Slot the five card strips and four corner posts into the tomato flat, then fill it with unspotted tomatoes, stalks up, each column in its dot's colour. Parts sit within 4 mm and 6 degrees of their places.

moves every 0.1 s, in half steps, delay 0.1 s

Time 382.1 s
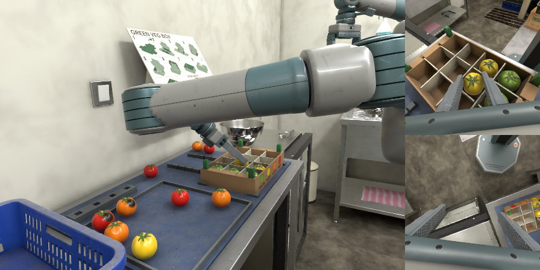C514 R636509507500600500411500455128e718463503 L533585474569571515521500402045e469519382

L501504497501502502500
hold
L502498499
hold
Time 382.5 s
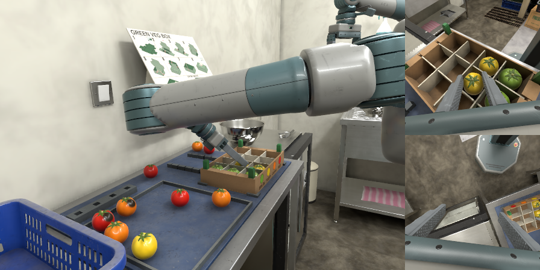C514 R636510507500600500411500455128e718463503 L533586474569571514520500402045e469519382

hold
L501498497
L501498497502500499510
L501498497502500499504
L501488497
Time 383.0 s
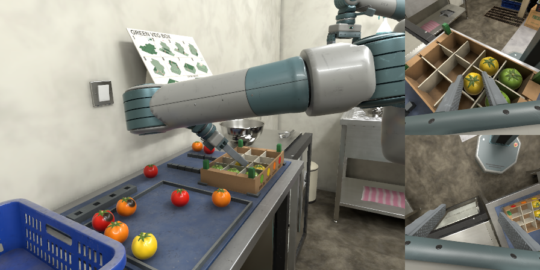C514 R636510507500600500411500455128e718463503 L533586474569571515520501402045e469519382

L501468497
L493454485498500501509
L479452463499500503500
L459462433498500505500
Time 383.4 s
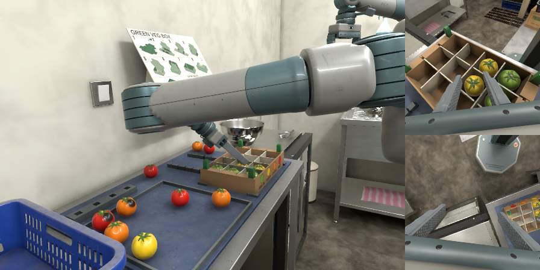C514 R636510507500600500411500455128e718463503 L532581473569571515520501402058e468517380

L438474405
L427486386499500507500e486476390
L421496378499500507500e490476381
L420500376497500508500
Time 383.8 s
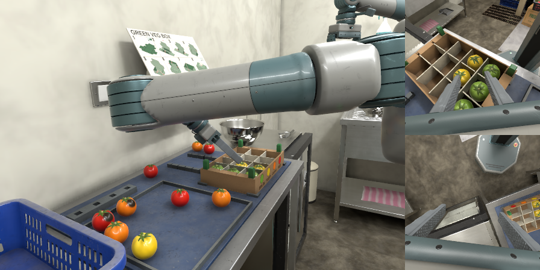C514 R636510507500600500411500455128e718463503 L522577457566573515521501402058e466513361

L420504376497500508500
L421504378497500508500
L421506378497502508500
L421504378497502508500
